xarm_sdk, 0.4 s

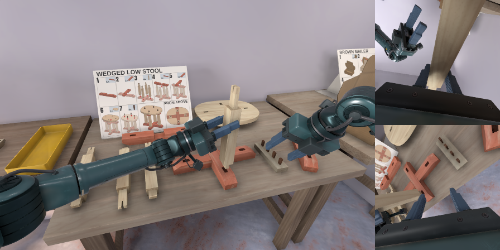R 446 -358 149, 49 18 -85, -39 -83 -39, 60. L 517 -231 219, 7 -95 32, 100 7 -1, 36. Base. Camera 117 -19 468, 84 -19 -51, -22 -98 0
right.set_servo_cartesian([446.3, -358.4, 148.8, -155.3, -19.9, -33.7])
right.set_gripper_position(462)
left.set_servo_cartesian([517.5, -231.3, 218.9, -1.5, 71.5, -87.5])
left.set_gripper_position(276)
base.move(0.0, 0.0, 0.0)

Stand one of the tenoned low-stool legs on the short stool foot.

right.set_servo_cartesian([446.2, -358.5, 148.8, -155.3, -19.9, -33.7])
left.set_servo_cartesian([516.3, -231.8, 201.7, 2.0, 71.7, -84.2])
left.set_gripper_position(3)
base.move(0.2, -0.2, 0.0)
